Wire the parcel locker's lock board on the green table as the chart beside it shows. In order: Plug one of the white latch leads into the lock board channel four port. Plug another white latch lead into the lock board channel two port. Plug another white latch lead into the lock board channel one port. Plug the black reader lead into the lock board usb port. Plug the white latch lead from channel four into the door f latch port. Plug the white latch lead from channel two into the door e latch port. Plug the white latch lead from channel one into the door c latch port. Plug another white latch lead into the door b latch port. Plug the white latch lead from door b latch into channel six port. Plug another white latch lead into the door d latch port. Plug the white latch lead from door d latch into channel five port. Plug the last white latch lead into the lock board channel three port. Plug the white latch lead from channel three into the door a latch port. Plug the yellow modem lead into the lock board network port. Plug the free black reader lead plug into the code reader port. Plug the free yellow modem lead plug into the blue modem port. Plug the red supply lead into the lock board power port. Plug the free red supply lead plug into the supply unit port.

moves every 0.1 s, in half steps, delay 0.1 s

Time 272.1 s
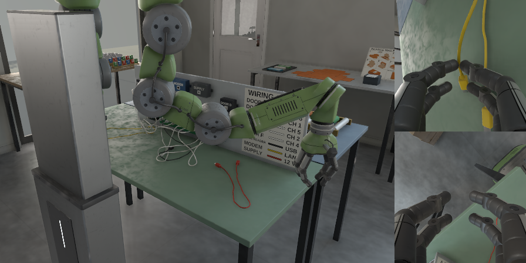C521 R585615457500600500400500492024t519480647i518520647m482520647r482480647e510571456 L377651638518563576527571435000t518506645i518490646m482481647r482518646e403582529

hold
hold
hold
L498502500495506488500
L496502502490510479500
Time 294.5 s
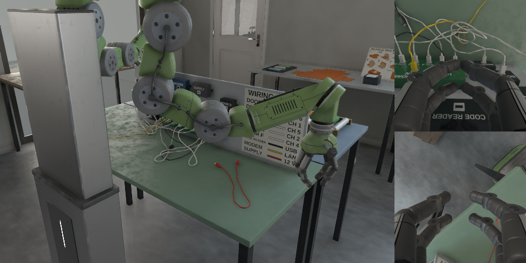C521 R585615457500600500400500492024t519480647i518520647m482520647r482480647e510570456 L442594658501600501424500565000t519507647i518492648m482490647r482509647e423545583

Lt500499500i500501499m500505500r500495500e502506500
Lt500496497i500510495m500509496r500491496
Lt500482490i500528482m500526484r500474484
Lt500471480i500542467m500540468r500460468
L496496496t500476484i500535473m500535474r500465474
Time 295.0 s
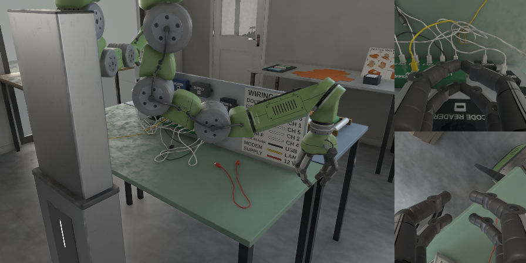C521 R585615457500600500400500492024t519480647i518520647m482520647r482480647e510570456 L442594657501600501424500565000t519505645i518496645m482495645r482504645e423546583

L489492489t500493494i500515489m500516489r500485489
L482490476t500513500i500489500m500491499r500510499
L477488462t500520501i500478502m500481501r500520501
L483498443t500518502
L498516428498500502500i500485503r500514503
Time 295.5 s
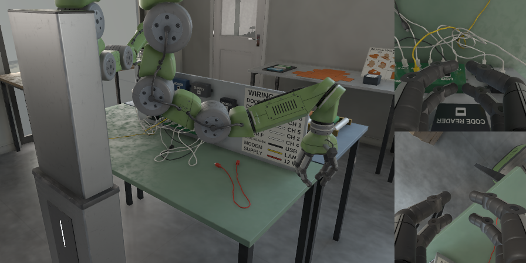C521 R585615457500600500400500492024t519480647i518520647m482520647r482480647e510570456 L439592652502600502424500565018t519519645i518484645m482485645r482515645e421547579

L517538416496498502500t500503501i500495501m500495501r500505501
L535552415496494502500t500499501
L547564416498488500500i500501500
Re502498500 L553566421498482500500m500501500r500499500e508550437
L553568423498480500500t500499500
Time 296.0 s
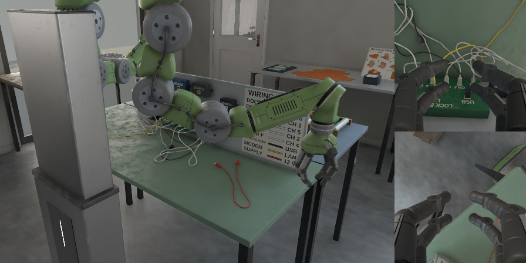C521 R585615457500600500400500492024t519480647i518520647m482520647r482480647e510570456 L447606630500600501419500559032t519524646i518476647m482477646r482523646e422560558

L553570423498478500500i500501499
L554570425498478500500t500499500
L554570425500476498500
L550568429500478498500t500499500i500501500
L544568436500484498500
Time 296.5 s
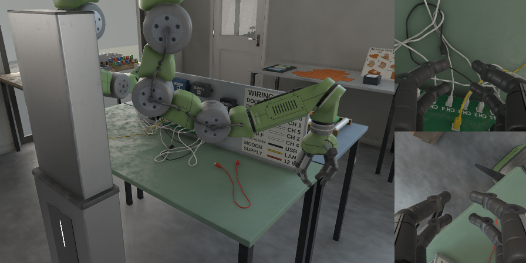C521 R585615457500600500400500492024t519480647i518520647m482520647r482480647e510570456 L461624611500600500409500542030t519523646i518477646m482477646r482523646e422569544

L536562449500490500500
L523556464500494500500
L512544481
L505534492
L500520498500500498500
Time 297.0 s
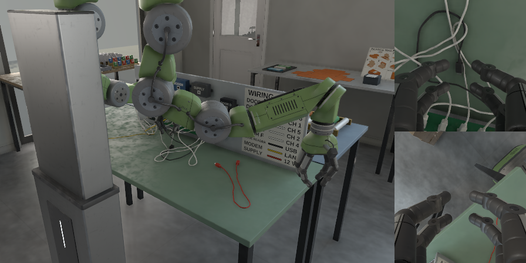C521 R585615457500600500400500492024t519480647i518520647m482520647r482480647e510570456 L467637602499600500407499537029t519522646i518478646m482477646r482523646e422573540

hold
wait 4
L498498500
hold
L496498500
hold
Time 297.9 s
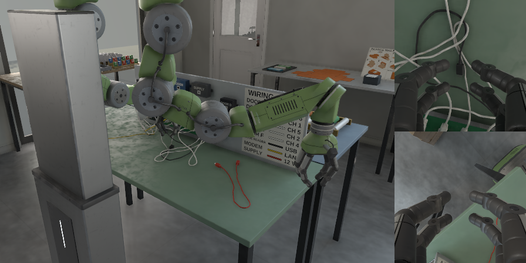C521 R585615457500600500400500492024t519480647i518520647m482520647r482480647e510570456 L467638602500600500407500537029t519522646i518478646m482477646r482523646e422574540

hold
hold
L500504500499500506500
L502510502499502512500t500493498i500510497m500510497r500490497
L504518504500502518500t500498500i500502500m500501500r500498500
L505526506498502524500t500495499i500507498m500507498r500493498
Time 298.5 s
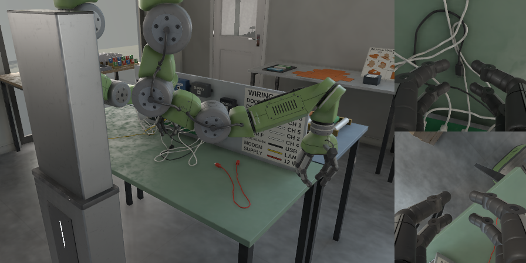C521 R585615457500600500400500492024t519480647i518520647m482520647r482480647e510570456 L467639603494600500408495538022t519519646i518481645m482481645r482519645e425573542

L507536505498502526500t500488496i500517494m500517494r500483494
L506542503500504522500t500499500i500502500m500502500r500498500
L502546502501502514500t500504502i500494503m500495503r500505503
L500544500t500508503r500511504
L498540500500500502500i500493502
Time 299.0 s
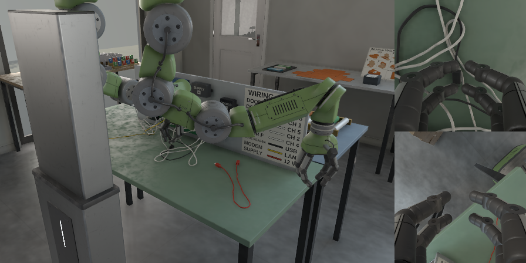C521 R586615457500600500400500492024t519480647i518520647m482520647r482480647e510570456 L469650604476597499411479539016t519517646i518485646m482485645r482515645e433573548

L498532500
L498524500m500499500
L498516500
L498506500
hold
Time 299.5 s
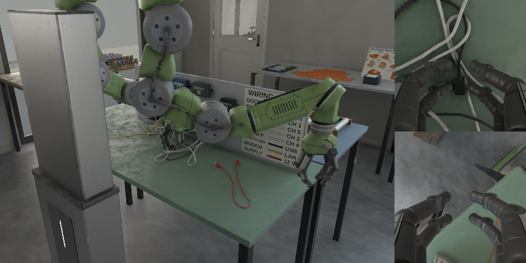C521 R585615457500600500400500492024t519480647i518520647m482520647r482480647e510570456 L469656604476597499411478540022t519519646i518481646m482481647r482519646e434574549

hold
Lr500484495
Lm500511500r500482493
Lm500518493r500482492
Lr500483491
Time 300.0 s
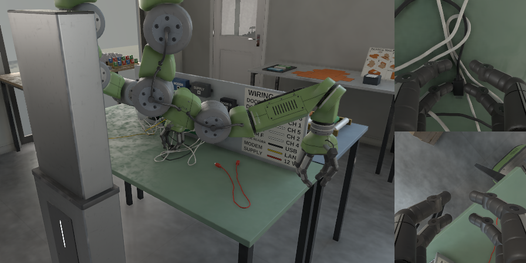C521 R585615457500600500400500492024t519480647i518520647m482520647r482480647e510570456 L469656604476597499411478540022t519519646i518481646m482482647r482511644e434574549

Lr500483491
Lm500515493r500482491
hold
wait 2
L496494498500500496500
L494486499501500492500
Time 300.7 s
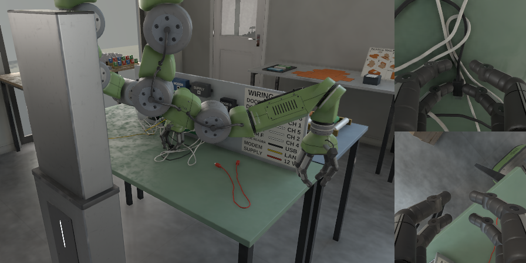C521 R585615457500600500400500492024t519480647i518520647m482520647r482480647e510570456 L468657604476597499411478540022t519519646i518481646m482483646r482511643e433575549

L490478499501498486500
L488472497501498484500
L490474497501498486500
L492480499501500490500
L496490500499500494500
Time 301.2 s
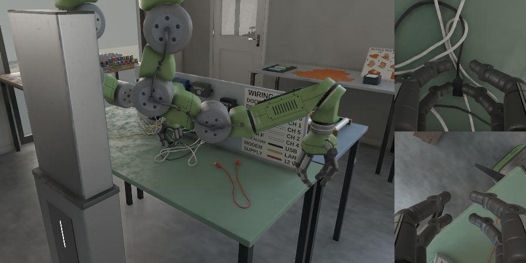C521 R585615456500600500400500492024t519480647i518520647m482520647r482480647e510570456 L467651604487599500408489538022t519519646i518481646m482483646r482510643e427575544

L498496500
hold
hold
L490498497
L482498496500498498500
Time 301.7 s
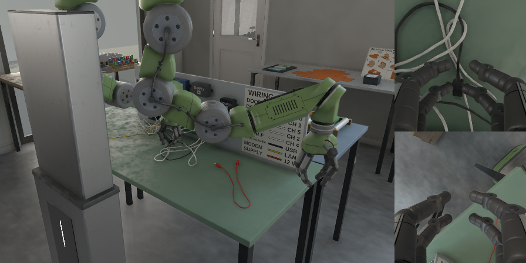C521 R585615457500600500400500492024t519480647i518520647m482520647r482480647e510570456 L467650604489599499408490538022t519519646i518481646m482483646r482510643e426575544

L471496493501490494500
L465496489501476492500
L457496486501450492500
L453498488501424492500
L451502490503408494500
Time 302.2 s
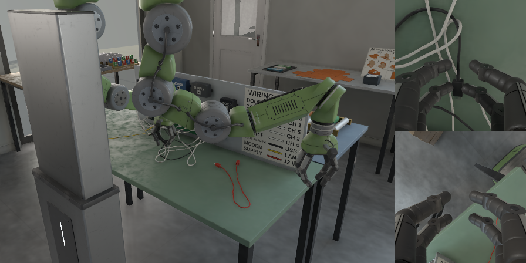C521 R585615457500600500400500492024t519480647i518520647m482520647r482480647e510570456 L460650602494600499402495521022t519519646i518481646m482483646r482510643e421576539

L451508494503404494500
L450514500504406496500
L450518506504416498500
L449520515502442500500
L450522521500468500500
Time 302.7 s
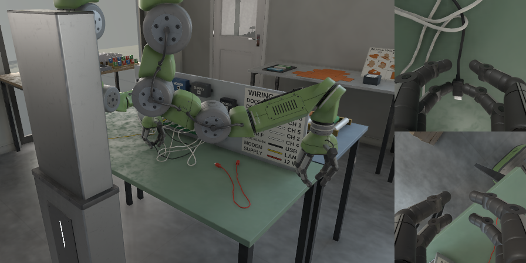C521 R585615457500600500400500492024t519480647i518520647m482520647r482480647e510570456 L447653602500600500420500439022t519519646i518481646m482483646r482510643e414576533

L456520526
L464518525
L474514520
L481508514502500502500
L491502507
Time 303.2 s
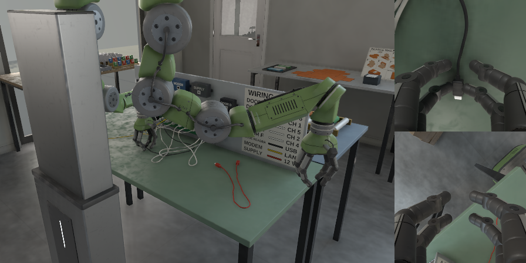C521 R585615457500600500400500492024t519480647i518520647m482520647r482480647e510570456 L438658608500600499426500433022t519519646i518481646m482483646r482510643e414577537

hold
hold
hold
hold
Lt500504500i500496500m500494500r500502499
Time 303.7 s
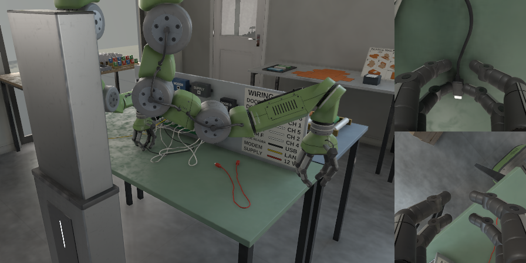C521 R585615457500600500400500492024t519480647i518520647m482520647r482480647e510570456 L437658608500600500426500433022t519519646i518481646m482483646r482510643e414577537

Lm500489500r500508498
Lt500503500i500497500m500489499
Lm500491500r500508498
Lm500500501r500511502
Lm500504501r500506504
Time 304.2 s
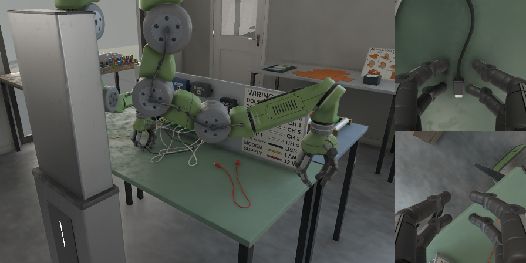C521 R585615457500600500400500492024t519480647i518520647m482520647r482480647e510570456 L437658608500600500426500433029t519523647i518477647m482471646r482518641e414577537

L498500498m500506501r500502504
Lr500500503
Lr500500502
Lm500502500
Lm500502500r500500501
hold
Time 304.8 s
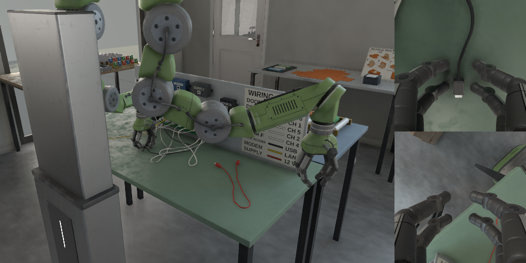C521 R585615457500600500400500492024t519480647i518520647m482520647r482480647e510570456 L437658608500600500426500433030t519523647i518477646m482478647r482523646e414577537

hold
L504502498500500498500
L508504495m500500499
Lm500498499
L502504496
Lm500498500
Li500499501
